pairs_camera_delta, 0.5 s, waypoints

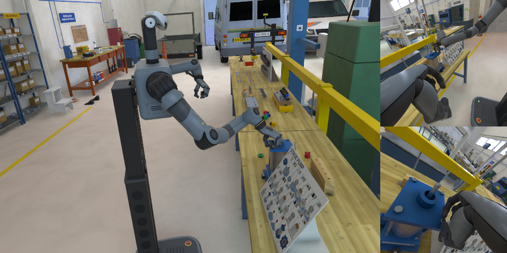R 447 116 1502, 13 93 35, 89 5 -45, 1, tips 15 33 107, 25 56 108, 6 44 72, -13 40 64. L 64 -186 1856, -22 97 5, -75 -20 63, 10, tips 18 -28 108, 26 -65 109, 6 -44 74, -13 -40 67. Base. Camera 933, -7 -92 -38

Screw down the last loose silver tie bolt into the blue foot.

R: position x=-4 y=-1 z=+2 rotation rx=+3.2 ry=+42.4 rz=+17.2 grip=+2 thumb thumb_x=+0 thumb_y=-2 thumb_z=+0 index index_x=+0 index_y=+2 index_z=+0 middle middle_x=+0 middle_y=+0 middle_z=+0 ring ring_x=+0 ring_y=+0 ring_z=+0 | L: position x=+0 y=+0 z=+1 thumb thumb_x=+0 thumb_y=+0 thumb_z=+0 index index_x=+1 index_y=+0 index_z=+0 middle middle_x=+0 middle_y=+0 middle_z=+0 ring ring_x=+0 ring_y=+0 ring_z=+0 | base forward=+0 left=+0 turn_left=+0.0
